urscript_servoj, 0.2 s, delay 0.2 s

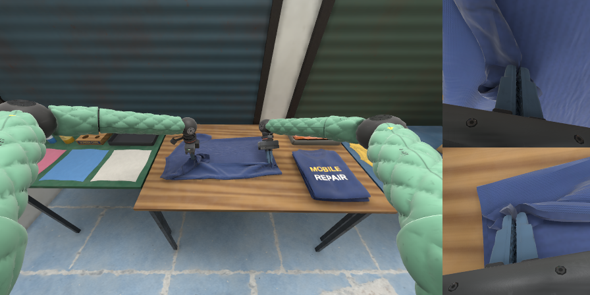R joints 82 32 -113 69 114 -102 27, 784 -284 835, -70 -8 -71, -12 99 0, 4. L joints 89 38 -111 98 85 -68 -27, 786 163 873, 0 0 -100, 100 2 0, 3. Torso joints 747. Base. Head 0 41. Camera 152 0 1513, 74 0 -67, 0 -100 0
servoj([1.4371, 0.5641, -1.9640, 1.1972, 1.9984, -1.7846, 0.4681]) # right
rq_move(247) # right
servoj([1.5572, 0.6666, -1.9458, 1.7177, 1.4849, -1.1890, -0.4765]) # left
rq_move(247) # left
set_torso([0.747])
set_base([0.000, 0.000, 0.0000])
set_head([0.0017, 0.7192])

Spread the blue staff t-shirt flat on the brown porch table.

servoj([1.4586, 0.6101, -1.9536, 1.2856, 1.9679, -1.7275, 0.5040]) # right
rq_move(255) # right
servoj([1.6054, 0.6598, -1.9559, 1.7510, 1.4605, -1.2543, -0.6644]) # left
rq_move(255) # left
set_base([0.000, 0.000, -0.0003])
set_head([0.0017, 0.7179])
